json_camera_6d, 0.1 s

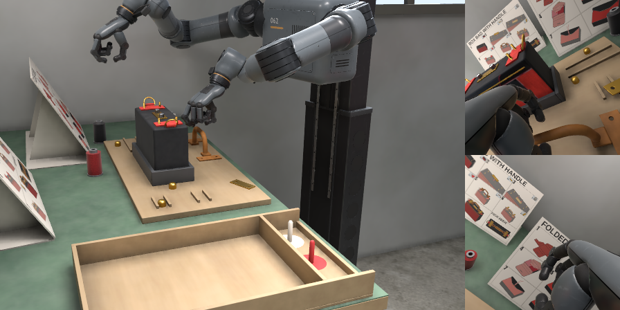R -367 -277 1535, -1 95 32, -93 11 -36, 9, tips 17 29 107, 25 64 109, 6 44 75, -13 40 67. L -99 -88 1588, -1 95 32, 77 -19 61, 17, tips 17 -23 107, 26 -70 109, 6 -43 74, -13 -40 66. Base. Camera 519, 1 -95 -32
{"right": {"position": [-0.367, -0.277, 1.535], "rotation": [0.373, 0.305, -0.876, -0.928, 0.111, -0.357], "gripper": 0.009, "thumb": [0.017, 0.029, 0.107], "index": [0.025, 0.064, 0.109], "middle": [0.006, 0.044, 0.075], "ring": [-0.013, 0.040, 0.067]}, "left": {"position": [-0.099, -0.088, 1.588], "rotation": [-0.638, -0.250, 0.728, 0.770, -0.194, 0.608], "gripper": 0.017, "thumb": [0.017, -0.023, 0.107], "index": [0.026, -0.070, 0.109], "middle": [0.006, -0.043, 0.074], "ring": [-0.013, -0.040, 0.066]}, "base": [0.000, 0.000, 0.000]}

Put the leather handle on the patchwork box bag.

{"right": {"position": [-0.368, -0.277, 1.535], "rotation": [0.373, 0.305, -0.876, -0.928, 0.111, -0.357], "gripper": 0.009, "thumb": [0.017, 0.028, 0.108], "index": [0.025, 0.064, 0.109], "middle": [0.006, 0.044, 0.075], "ring": [-0.013, 0.040, 0.067]}, "left": {"position": [-0.099, -0.074, 1.592], "rotation": [-0.638, -0.251, 0.728, 0.770, -0.194, 0.608], "gripper": 0.018, "thumb": [0.018, -0.022, 0.107], "index": [0.026, -0.069, 0.109], "middle": [0.006, -0.044, 0.074], "ring": [-0.013, -0.041, 0.066]}, "base": [0.000, 0.000, 0.000]}
